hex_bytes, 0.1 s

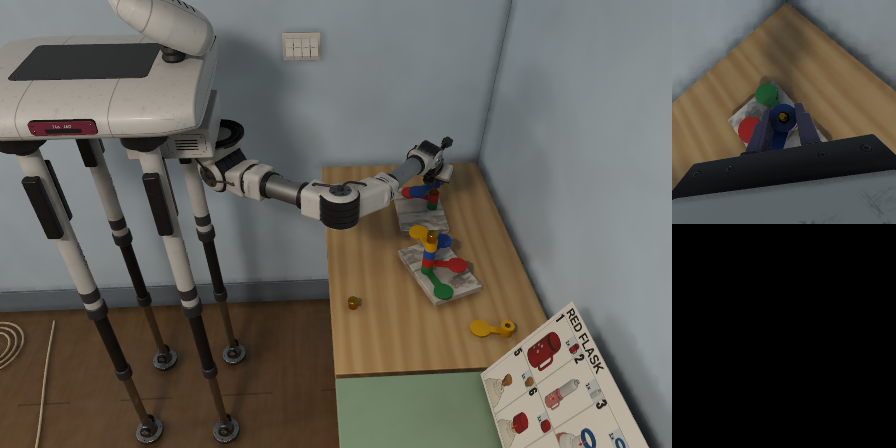R 321 987 1357, 28 78 56, 89 0 -45, 30. Base. Camera 1124, 0 65 76, 100 0 0

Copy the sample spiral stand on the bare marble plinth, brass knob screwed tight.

7BF802852800800800FFF800800800
